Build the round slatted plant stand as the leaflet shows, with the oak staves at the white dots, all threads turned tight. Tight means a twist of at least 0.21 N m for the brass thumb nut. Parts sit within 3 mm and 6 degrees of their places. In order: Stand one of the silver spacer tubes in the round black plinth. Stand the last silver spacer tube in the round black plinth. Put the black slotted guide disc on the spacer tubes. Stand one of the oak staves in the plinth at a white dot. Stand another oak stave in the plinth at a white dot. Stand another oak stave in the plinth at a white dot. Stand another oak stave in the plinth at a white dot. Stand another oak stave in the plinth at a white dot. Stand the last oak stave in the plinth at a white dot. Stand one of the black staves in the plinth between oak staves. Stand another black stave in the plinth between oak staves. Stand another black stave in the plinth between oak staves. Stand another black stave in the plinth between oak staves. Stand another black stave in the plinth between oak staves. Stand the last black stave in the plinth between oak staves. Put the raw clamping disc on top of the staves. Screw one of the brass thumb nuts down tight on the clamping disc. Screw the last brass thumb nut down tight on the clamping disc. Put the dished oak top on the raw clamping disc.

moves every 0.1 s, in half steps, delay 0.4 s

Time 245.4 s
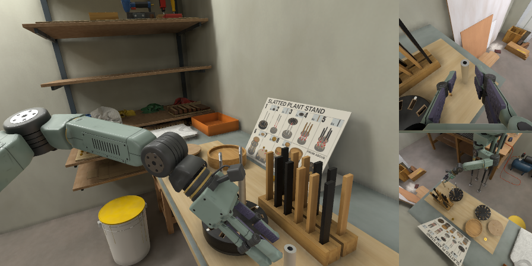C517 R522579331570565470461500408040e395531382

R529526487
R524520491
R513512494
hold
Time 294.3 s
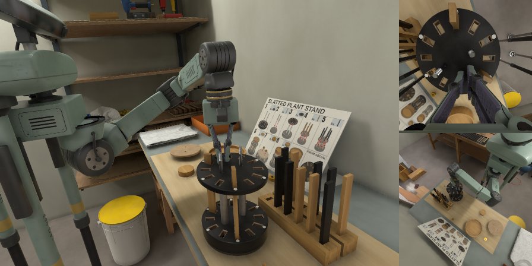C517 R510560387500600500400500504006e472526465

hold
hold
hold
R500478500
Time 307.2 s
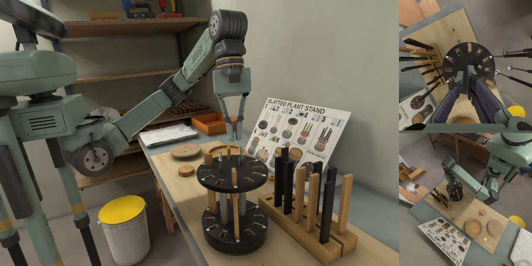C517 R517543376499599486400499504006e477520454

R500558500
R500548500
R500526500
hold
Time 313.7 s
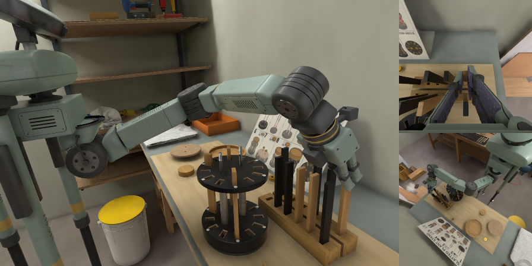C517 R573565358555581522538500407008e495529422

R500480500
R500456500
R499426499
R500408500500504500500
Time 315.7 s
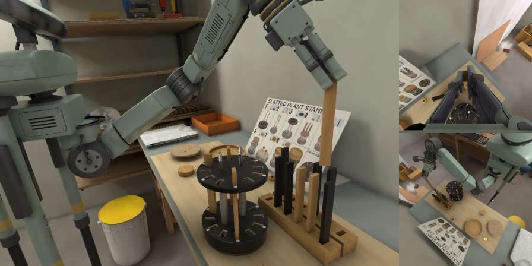C517 R558511362557580481467500406008e487517433

R427504518500516503500
R450502513500512503500
R476502506
R490502501
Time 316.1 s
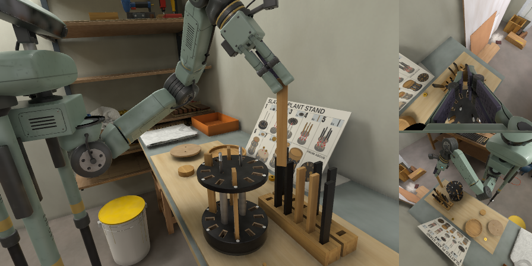C517 R536512367553580472452500412008e482521448

R499502499
hold
hold
hold
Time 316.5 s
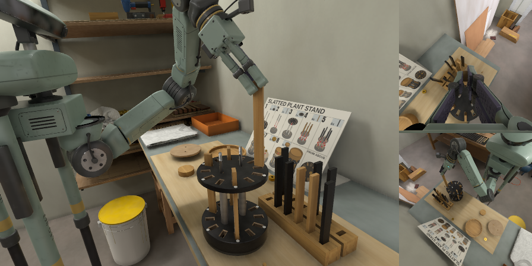C517 R528512369550581468446500416008e480523454

hold
R497512503
R496522504501500499500
R496526504
R497522500
R499522499
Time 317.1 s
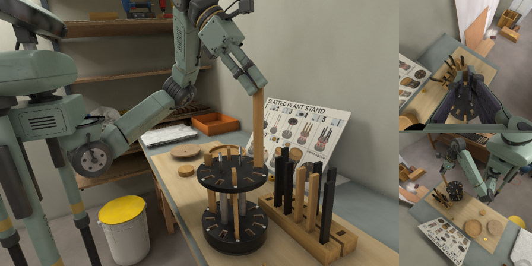C517 R527512369549581468447500416008e480523453

R500526500
R500536500
R500548500
R500562500
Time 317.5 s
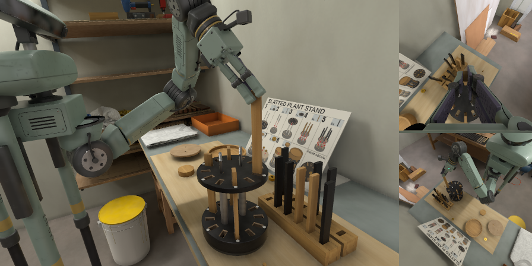C517 R527517370550581469447501415008e480526456

R501568501
R501572501
R500574500
R500576500e501552518
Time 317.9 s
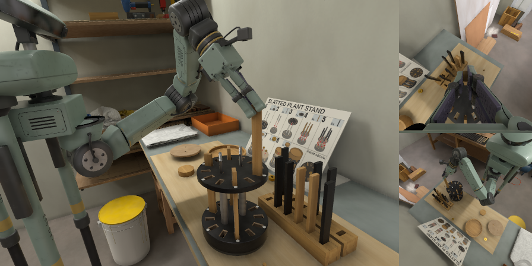C517 R527526369550581469447501415008e480530458

R500572500e501548513
R500566500e499544511
R500558500
R500548500
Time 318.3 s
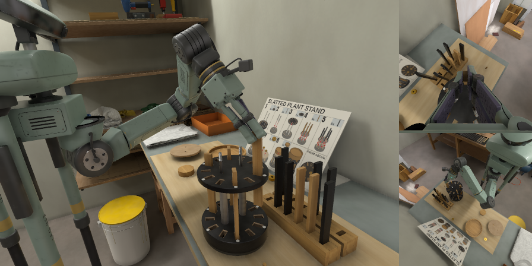C517 R527541370550581469447501415008e480539463

R500536500500500500510
R500520500500500500508
R500508500
hold
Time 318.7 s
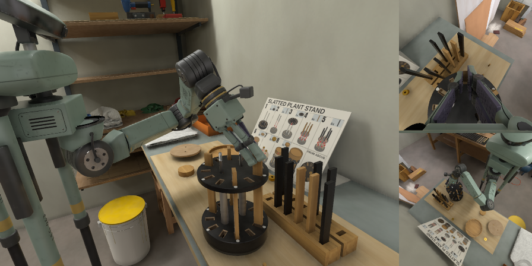C517 R527554370550581469447501415008e479548465

hold
hold
hold
R500478500
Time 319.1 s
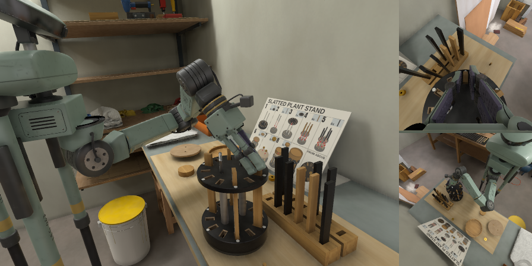C517 R527558370550581469447501415016e479551466

R499456501500500500505
R499446511500498500500
R499450525500494500500
R502456555499490499500
R502458579499484499500
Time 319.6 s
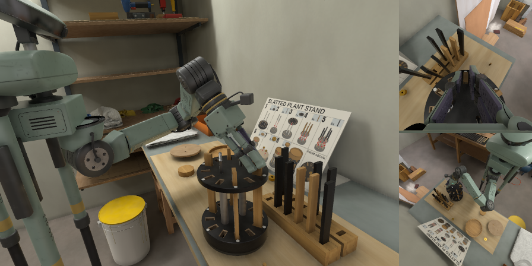C517 R527555370550581469447500415016e479551466

R501462599497480497500e454504547
R501468605499480496500e447502548
R502480601500482497500e431488555
R501488588500484497500e434486546
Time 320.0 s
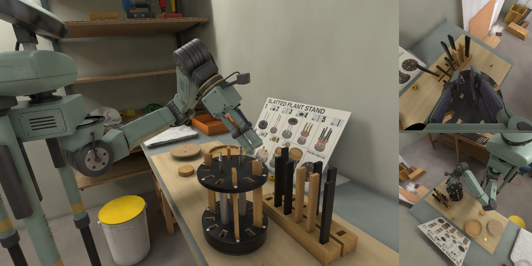C517 R527545378552580471451500413021e477545468

R500494562499488499500e455496530
R501498545500490500500e472504520
R502504555501488499500
R501508572500486497500
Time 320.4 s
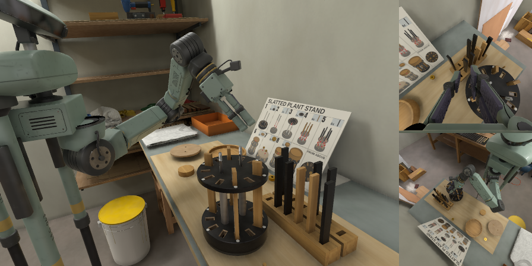C517 R527539399557579478464500407021e465544479

R501520591499484499500
R501530599499480499500
R501542602500478497500
R500546592500482497500e445556526
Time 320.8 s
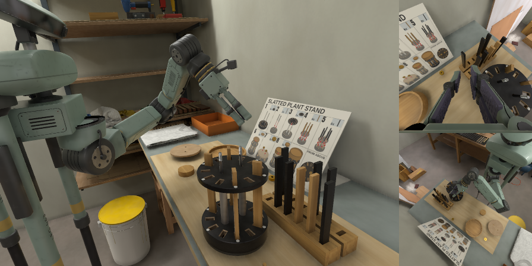C517 R527539411560578483472501404021e456545484

R501540569500486497500
R500528548501490499500
R500514524501494499500
hold
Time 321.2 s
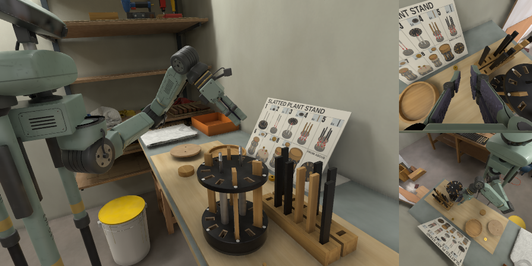C517 R527546431564577490485500401021e444553491

hold
hold
hold
hold
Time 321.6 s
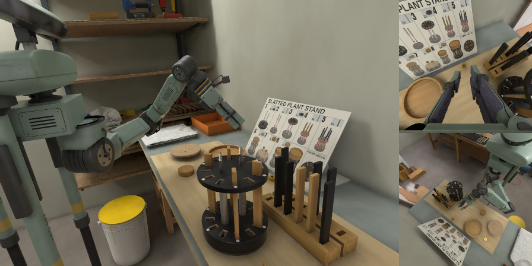C517 R527551440565576494491500400021e437561494

B500498500
B500496500
B499493500
B499489500
B499486500
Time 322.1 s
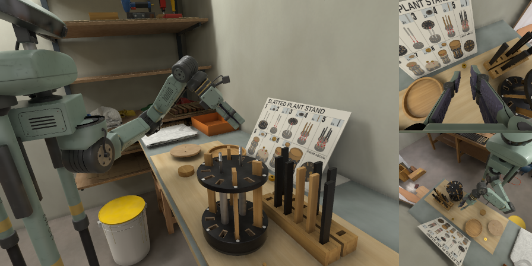C517 R527551440565576494491500400021e438560494

B499483500
R500500500 B498481500
B498477500
B498475500
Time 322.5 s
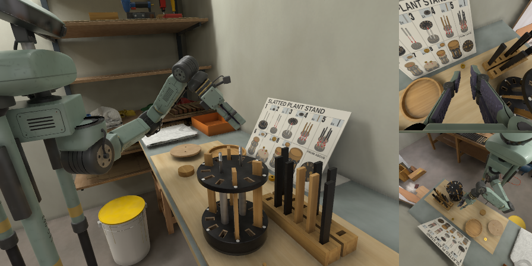C517 R528551437565576494491500400021e438560491

B498472500
B498470500
B497467500
B497464500
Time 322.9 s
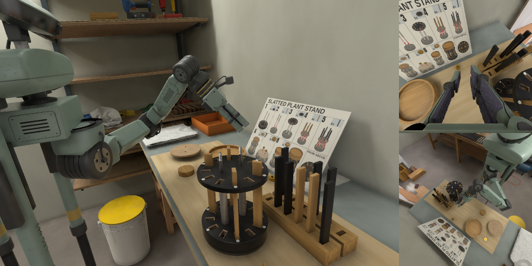C517 R529551429565576494491500400021e439560484

B497462500
B497461500
B497460500
B497459500
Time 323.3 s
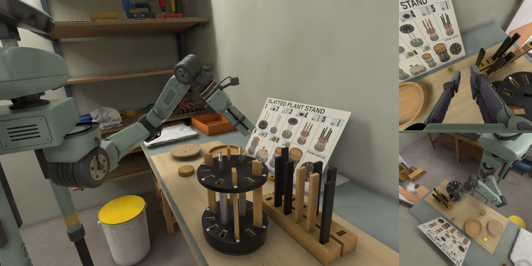C517 R532551417565576494491500400021e442560471

B497457500
B496455500
B496453500
B496453500
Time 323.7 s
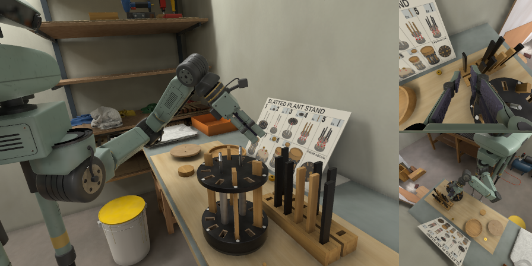C517 R535551401565576494491500400021e445560455

B497452500
B497453500
B496453500
B496453500
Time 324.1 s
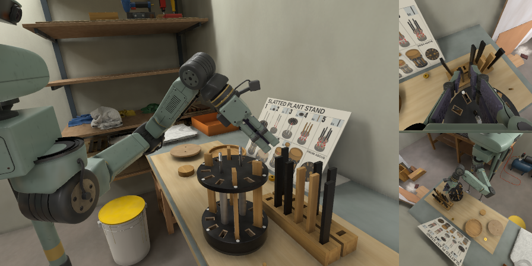C517 R538551383565576494491500400021e448560437

B496453500
B496453500
B496454500
B497454500
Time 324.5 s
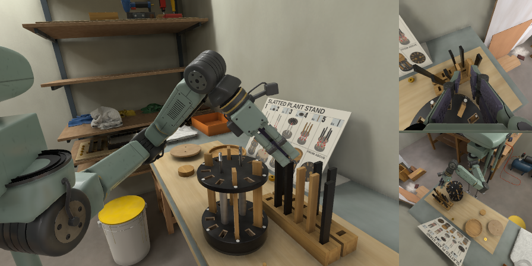C517 R542551364565576494491500400021e452560418

B497455500
B497457500
B497459500
B497461500
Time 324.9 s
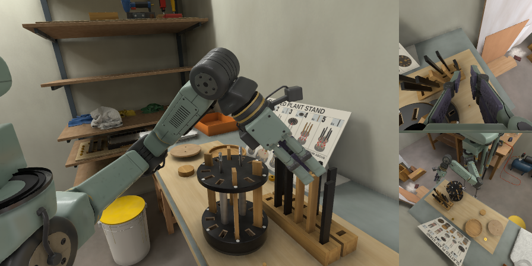C517 R546551344565576494491500400021e456560399

B497463500
B497464500
B497466500
B497468500
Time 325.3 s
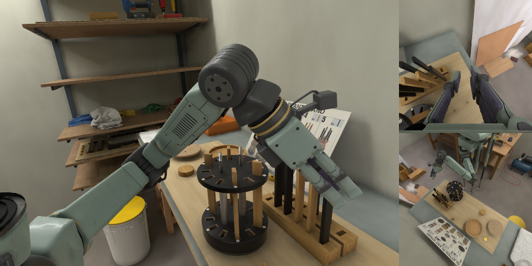C517 R549551326565576494491500400021e460560381

B498471500
B498473500
B498476500
B498479500
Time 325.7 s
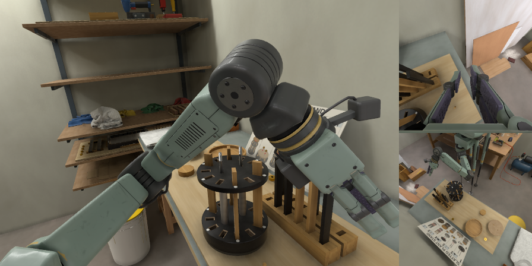C517 R552551311565576494491500400021e462560366

B499482500
B499485500
B499487500
B499490500
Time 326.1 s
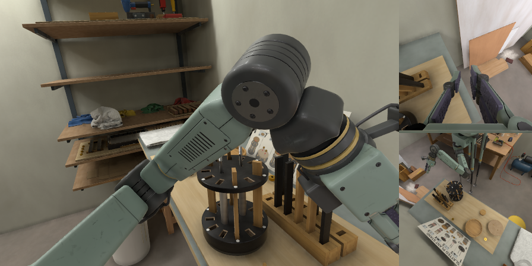C517 R554551300565576494491500400021e464560354

B500494500
hold
hold
hold
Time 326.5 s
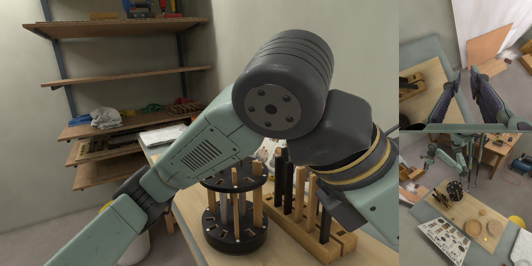C517 R556551294565576494491500400021e466560348

hold
R501500518500496500500
R501502543500492500500
R501502572500486497500
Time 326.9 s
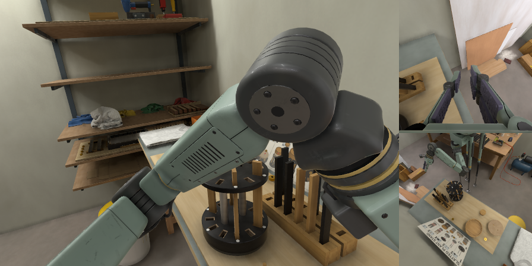C517 R556551292565576494491500400021e466560346

R501504591500484497500
R499504603500480497500
R502504606500480497500
R500502608502480496500
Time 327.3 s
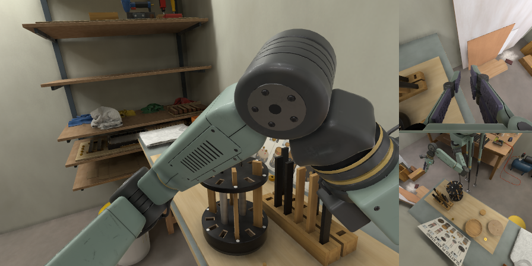C517 R556551296565576496494500400021e464561347

R500502608502480496500
R500504608502478496500e473518503
R502504606500478497500
R502502609502478496500
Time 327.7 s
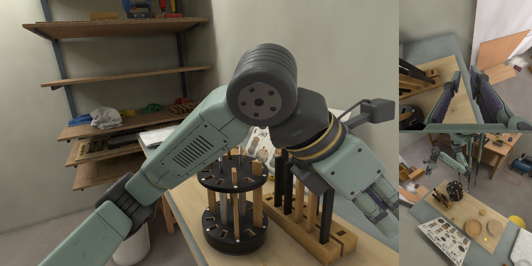C517 R556552319567574506508500400021e453565349

R501502605502480496500
R500502595502482496500
R500504584502482496500
R502512555501488499500
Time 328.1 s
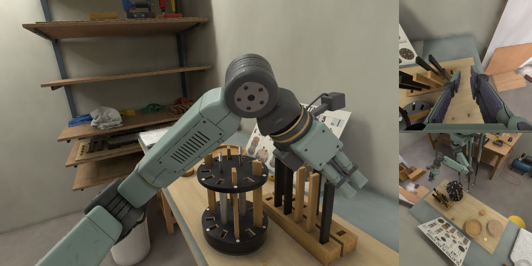C517 R557553339567573515521500402021e450567350

R501518531501494499500
R501514513
hold
R499500499
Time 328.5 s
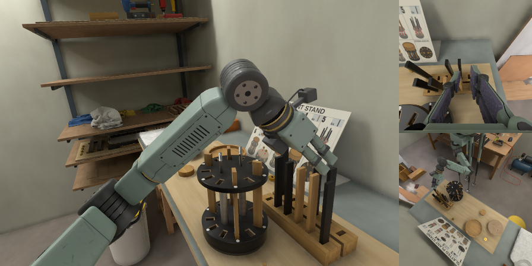C517 R557553359566571524534500406021e446567350

hold
hold
hold
hold
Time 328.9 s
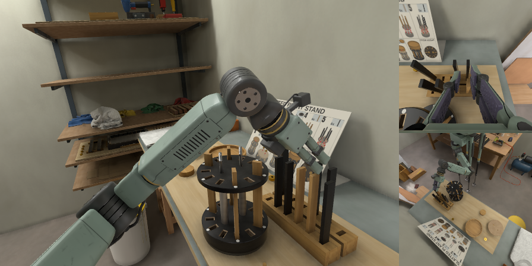C517 R557556364566570526537500407021e445569350

R499508493
R496518487
R498530489
R499534493
R500534497
R500526500
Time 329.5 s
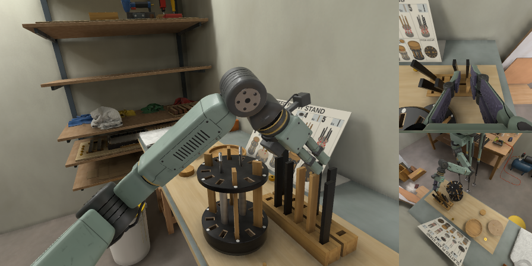C517 R557557363566570526537500407021e445569350

R500516500
hold
hold
R500500500499498501479
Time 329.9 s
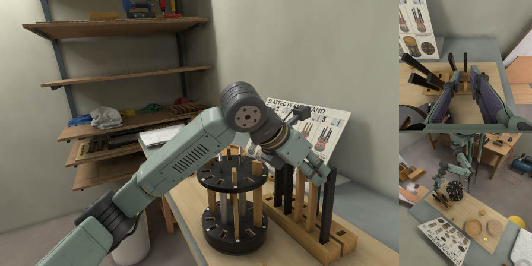C517 R556563361566570526537500407021e443574349

hold
R500500500500500500500
hold
hold
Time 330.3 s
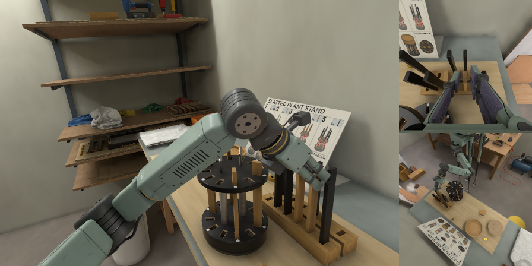C517 R556565361566570526537500407021e443575349

hold
hold
hold
hold
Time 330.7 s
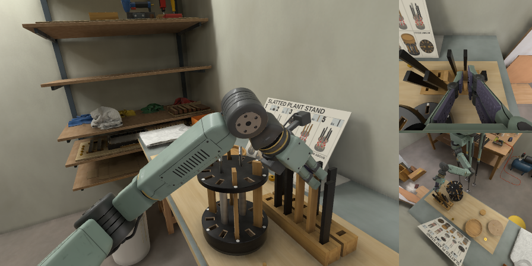C517 R556565361566571526537500407009e443575349

hold
R500476500
R500450500
R500418500
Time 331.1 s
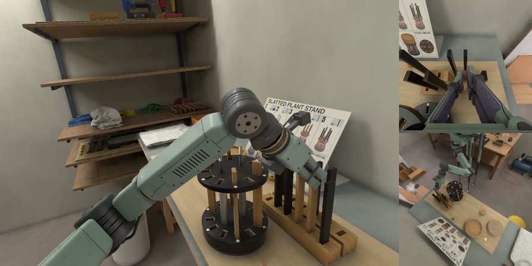C517 R556565361566571526537500407008e443575349

R500400500
R500392500500496500500
R497392497500494500500e533424497
R489412491501494499500
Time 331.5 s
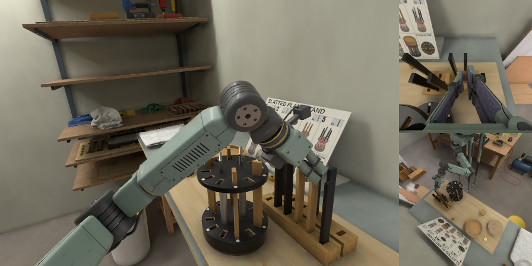C517 R556560361566571526537500407008e444572349

R478432479501496499500
R457450461
R438456443500498500500e459462499
R427456431500498500500e438448497
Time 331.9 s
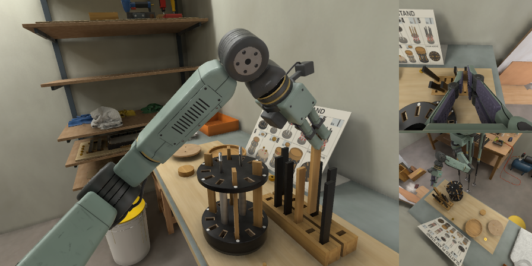C517 R556539361565571527539500408008e450556350

R423456427499498501500e424434491
R419456425499498501500e414426483
R417458432499498501500e419436479
R413460455499498501500e425456479
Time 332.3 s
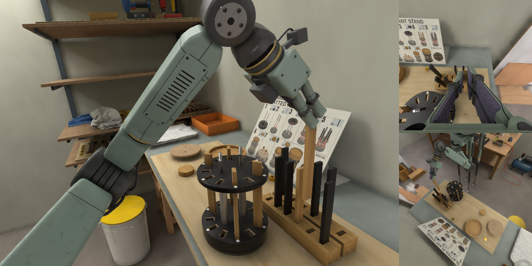C517 R548527354565570529541500409008e446548350

R413466487499498501500e415468475
R416476533e419492479
R422486568499498501500
R433496593
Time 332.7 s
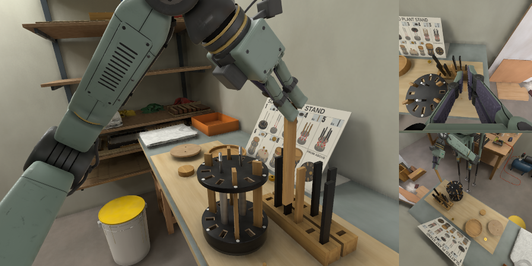C517 R531517339564570531543500410008e430534347

R441500602500498500500
R446500598500496500500
R449500592
R460502574
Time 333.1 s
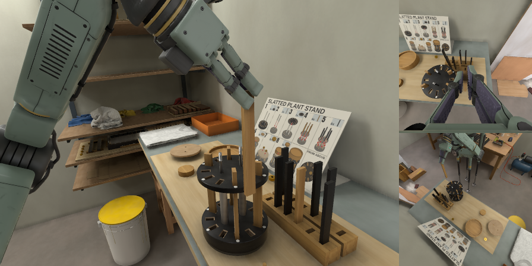C517 R514512343564570531544500410008e414533343

R471502551
R485500525
hold
hold
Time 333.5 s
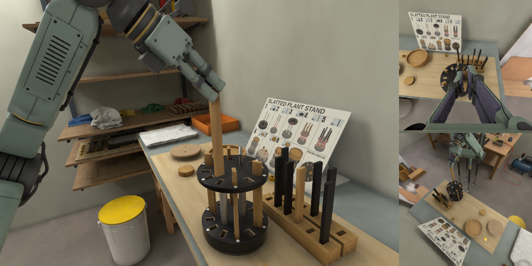C517 R502512363563571532545499411008e407539342

hold
hold
hold
hold
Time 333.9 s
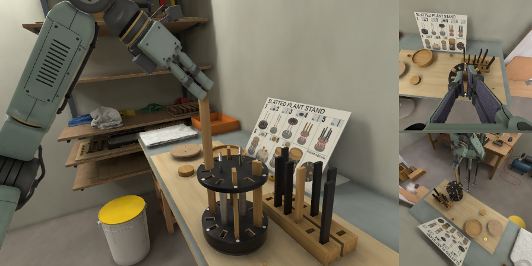C517 R498512370563571532546500411008e406541342

R499510499500498500500
R496522496
R496526496
R499522499
R500522500
R500526500
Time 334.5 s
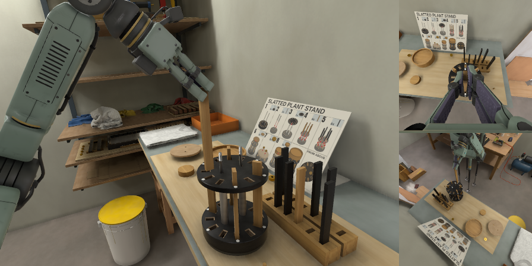C517 R498513370563571533547500412008e405541342

R500536500
R500548500
R500560500
R500568500
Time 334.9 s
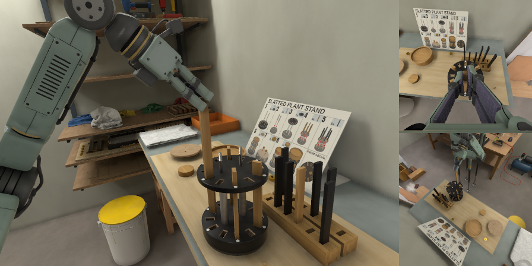C517 R498518370563571533547500412008e403545342

R500574500
R500572500e489560494
R500572500e490560492
R500572500e491560490
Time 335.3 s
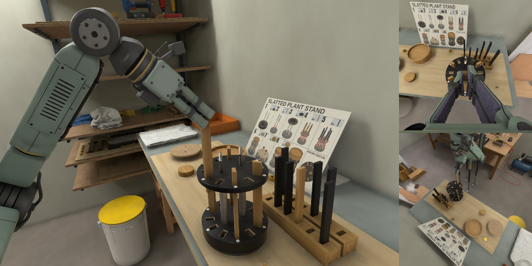C517 R498529370563571533547500412008e401552342

R500566500
R500558500
R500548500
R500536500500500500510
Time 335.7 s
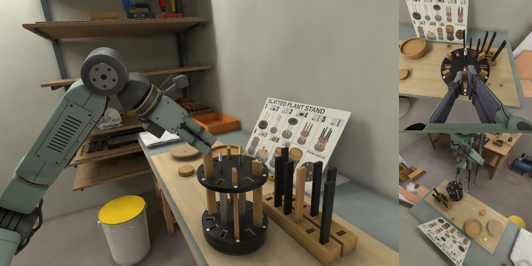C517 R498545370563571533547500412008e398565340

R500520500500500500508
hold
R500500500
hold
